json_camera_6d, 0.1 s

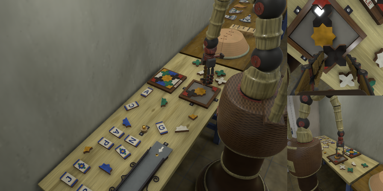R 421 -112 1614, 9 74 67, -18 -65 74, 58. Base. Camera 1963, -8 -74 -67
{"arm": {"position": [0.421, -0.112, 1.614], "rotation": [-0.980, 0.186, -0.076, -0.180, -0.647, 0.741], "gripper": 0.058}, "base": [0.000, 0.000, 0.000]}

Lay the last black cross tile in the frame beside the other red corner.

{"arm": {"position": [0.437, -0.077, 1.603], "rotation": [-0.984, 0.171, -0.054, -0.154, -0.645, 0.748], "gripper": 0.052}, "base": [0.000, 0.000, 0.000]}
